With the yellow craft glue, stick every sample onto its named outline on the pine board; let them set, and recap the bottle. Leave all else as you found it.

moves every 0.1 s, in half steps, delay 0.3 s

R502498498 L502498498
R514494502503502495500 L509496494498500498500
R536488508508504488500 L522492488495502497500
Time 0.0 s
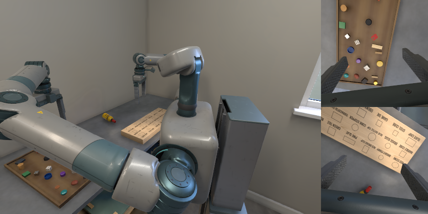C524 R468598504500600500479500402128e549539529 L373600414500600500521500598128e407544336

R560480516515508479500 L535488482491502493500
R581474523520510472500 L547486476488502492500
R594468527523512468500e516436463 L554484471484502490500
R600466530525514465500e521408444 L559484468482502489500
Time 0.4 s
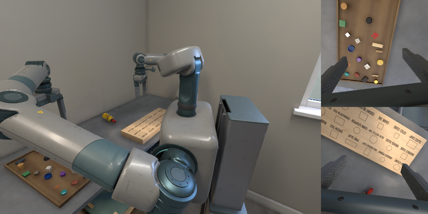C524 R471598505503600502478503403128e549539528 L375599413501600498521502598128e408544336

R603464531526514463500e522386423 L560482470482504489500e512478510
R605462531526514463500e516396426 L558482470484504489500e516468510
R600462528524514463500e510424441 L552484473486502490500e518464509
R592466527523512468500e507450458 L545486476487502492500e518468509
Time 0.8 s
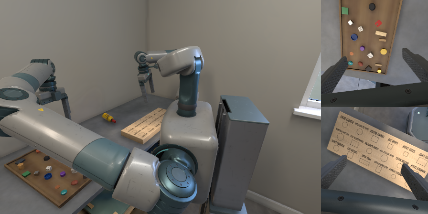C524 R485593510522597513473519406128e553530523 L384597409506599489523509597128e408542336

R575472522520510472500 L535490482489502494500e516474510
R558478517515508479500 L526492487e514476510
R538484510510506486500 L518494489495500497500
R521488503
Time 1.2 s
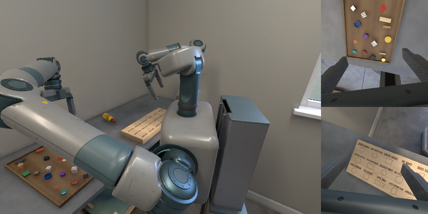C524 R501588515541588523472537412128e556516512 L392595405511598481525516596128e411536337

hold
hold
hold
hold
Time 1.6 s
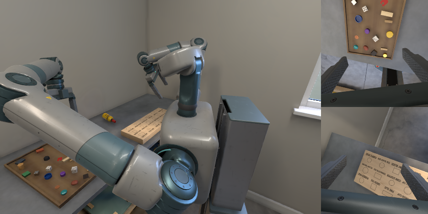C524 R507585517549583527472544415128e557513509 L394594403513597478526518595128e413533337

hold
hold
R503498495 L503496495
hold
L503496495
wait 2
R502498500502500500460
R502508514505502507460e509494492
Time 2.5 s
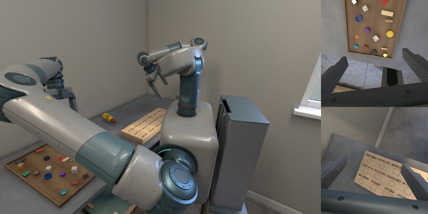C524 R508585516549583527472544415128e557512509 L395594403513597478526518595128e413533337

R505518532511506516460e528494485
R507534556519510531485e557514490
R507546576525514542500e580540503
R505554588529518550500e591562511
R500558593529520554500e591570511
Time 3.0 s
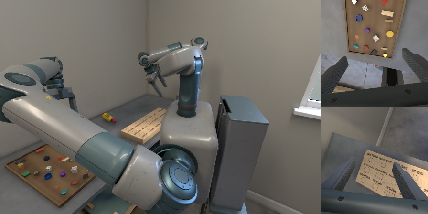C524 R508587519547584528470545416086e559512508 L394594403513597478526518595128e413532337

R495558592530524556500
R491556589530526558500
R486556587528528560500
R480556585525530563500
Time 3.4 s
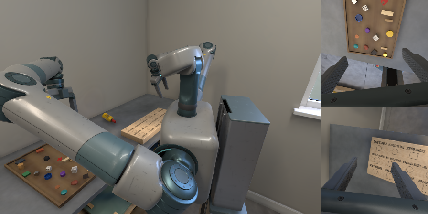C524 R509595532528589537450546427080e573520508 L395594403513597478526518595128e413532337

R473558582522534567500
R462558577518538572500
R449560569511546579500
R431560560504552584500
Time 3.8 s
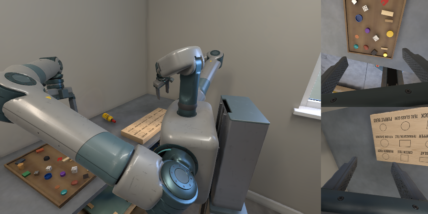C524 R506605547505587549426536444080e586531508 L395594403513597478526518595128e413533337

R412560543495558588500
R395556526484560586500e475606557
R381550504473562580500e449604568
R374542487461564571500
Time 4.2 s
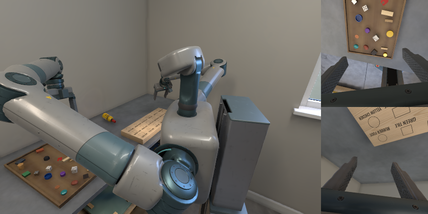C524 R499615560483580557406503467080e594545510 L395594403513597478526518595128e413533337

R373532469455564560500
R375526458450564551500
R378520448448564543500
R379518443445564536500
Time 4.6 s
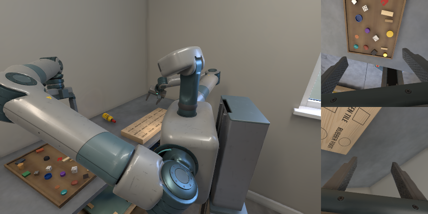C524 R481625563467576556410458503080e587561520 L395594403513597478526518595128e413533337

R380514439444566528500
R382512437443568522500
R383508434444574516500
R385506434443578510500
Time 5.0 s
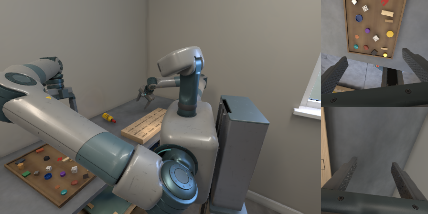C524 R460629556464581546433444548080e569572531 L394594403513597478526518595128e413533337

R387504432444582503500e324546514
R387504432445586499500e321532500
R387502434448590495500
R390500435449594488500
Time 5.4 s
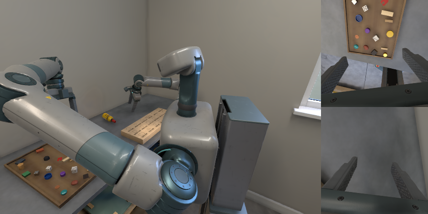C524 R440631546471591531466461585080e543582538 L394594403513597478526518595128e413532337

R392500439453598484500
R397500444458598479500
R413500454468586479500
R433500465477568482500
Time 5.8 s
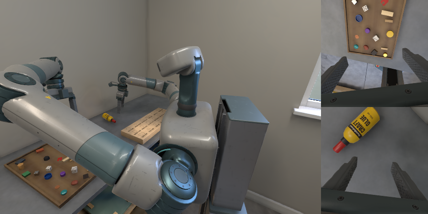C524 R421632536484598512514491599080e514586537 L394594403513597478526518595128e413532337

R462498480488542488500
R482496489
R495496497498508498500
hold
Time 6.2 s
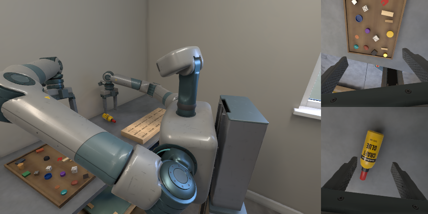C524 R406633528498600494560506580080e490588531 L394594403513597478526518595128e413532337

R502498498
hold
R501508496502500502476
R501524496
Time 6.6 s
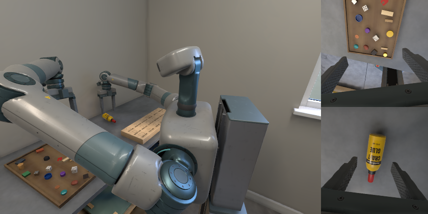C524 R403632527500600491568507573080e486588529 L395594403513597478526518595128e413532337

R501540494500502502500
R501546494500502502500
R501548494
R501548494
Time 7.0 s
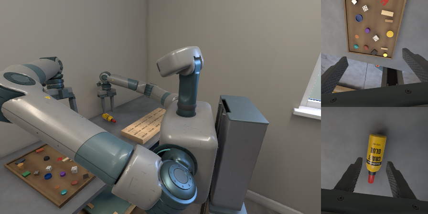C524 R403634527499600492568507573056e486589529 L394594403513597478526518595128e413532337

R499544494
R499540496
R499528496
R502516498
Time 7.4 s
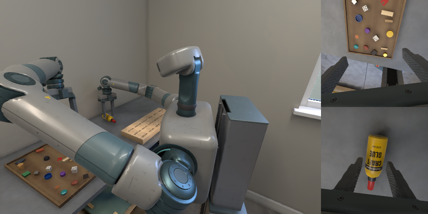C524 R403642526498600492568507573056e488592529 L394594403513597478526518595128e413532337

hold
hold
hold
hold
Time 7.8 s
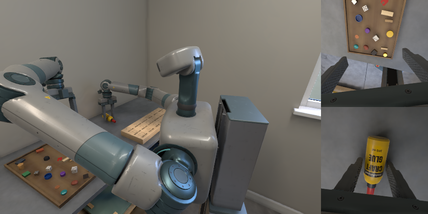C524 R403648526499600492568507573056e488595529 L394594403513597478526518595128e413532337

hold
hold
R500496498
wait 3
R502496498500500500480 L502498498500500500460
L502498498500500500460
L504498497500500500460
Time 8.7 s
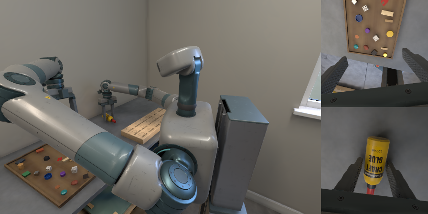C524 R402648526498600492568507573056e488595529 L394594403513597478526518595128e413532337

L503498495500500500460
L503498495500500500467
hold
R502496498500500500490 L502498498
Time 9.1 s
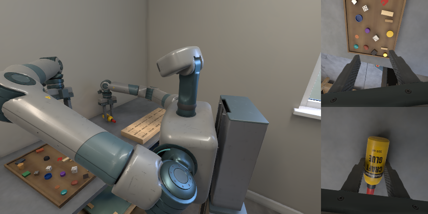C524 R402648526499600492568507573042e488595529 L395594403513597478526518595052e413532337

hold
R504492497 L502500500502500502500
R507472493 L503506504505502507500
R510446484 L503514508510502512500
R504424461498500500500 L504522513516502522500
R493418432494498501500 L505530517519504527500
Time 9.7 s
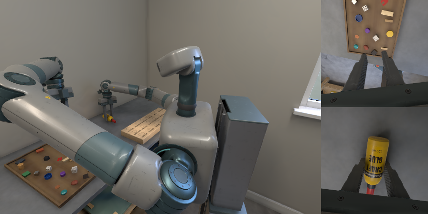C524 R403648526499600491568507573041e488595529 L395594403512597478526518595034e413532337

R474434405488498502500 L504534522521504531500
R459454387486498502500 L504536526524504533500
R451472378485498505500 L505536528526504532500e501490467
R448478373483498505500 L505534528526506532500
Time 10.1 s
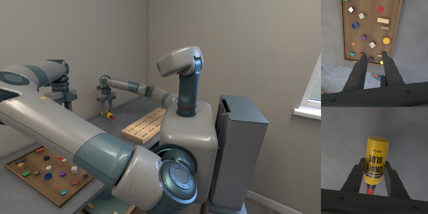C524 R402637520498599490568509573041e487592529 L395598406500599486525513596034e413531332

R448478371483498505500 L506534525526506532500
R448478371483498505500 L506532525524506533500
R448478371483498505500e434502456 L506532525524504533500
R446478371483498505500e435500454 L506532525524504533500
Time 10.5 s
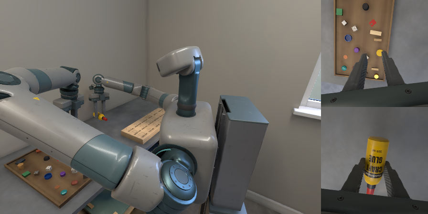C524 R394632500496598481567517573041e478591525 L395604411482598500526505596034e413529326

R446478373483498505500 L508528523523504529500
R448478375485498505500 L507524519520504525500
R452480382485498505500 L507516515515504520500
R458482394486500502500 L506512511513504514500
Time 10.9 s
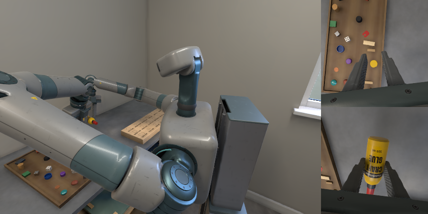C524 R385629479494596472566525571041e468592518 L396610415464592513528497596034e413528324

R465484415488500502500
R475486437
R485490462494500503500
hold
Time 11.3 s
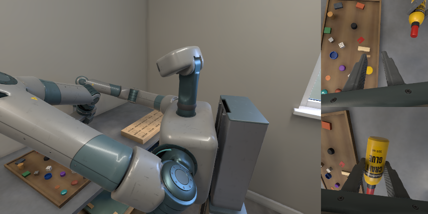C524 R376626461493593464564532569041e459592510 L397613418455586523531492595034e413528324

hold
hold
L502498498
hold
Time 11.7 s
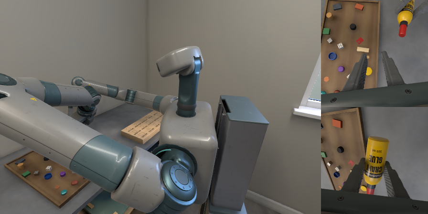C524 R374625455492592461564535568041e455593507 L397614418454586523532491594034e413528323

B500499498
B499497491
B498494480
B497490469
B497487460
